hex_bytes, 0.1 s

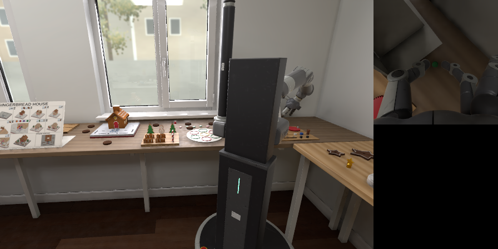R 802 449 1532, -36 86 36, 70 0 71, 26, tips 0 -26 176, 30 124 158, 0 24 178, -30 123 158. Base. Camera 505, 0 32 95, 100 1 0

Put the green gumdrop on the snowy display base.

7F280181B800800800D39800800800800800800800800800800800800800800800
